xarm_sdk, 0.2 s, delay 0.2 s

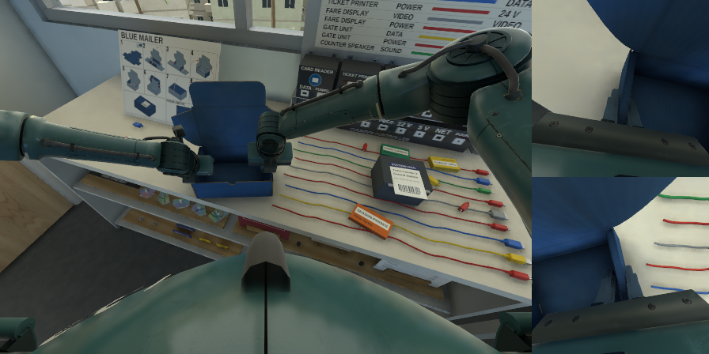R 534 -8 789, 34 3 -94, 2 -100 -2, 18. L 533 198 779, 57 3 -82, 3 -100 -2, 9. Base. Head 0 50. Camera 105 0 1257, 64 0 -76, 0 -100 0
right.set_servo_cartesian([533.9, -7.5, 788.6, -178.9, -20.1, 1.0])
right.set_gripper_position(143)
left.set_servo_cartesian([533.0, 197.5, 778.5, -178.8, -34.7, 1.2])
left.set_gripper_position(69)
base.move(0.0, 0.0, 0.0)
head.move(0.0, 49.9)

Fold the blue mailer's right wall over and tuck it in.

right.set_servo_cartesian([534.4, -13.6, 782.8, -180.2, -19.8, 1.4])
right.set_gripper_position(2)
left.set_servo_cartesian([533.6, 194.4, 780.7, -179.3, -35.2, 0.6])
left.set_gripper_position(0)
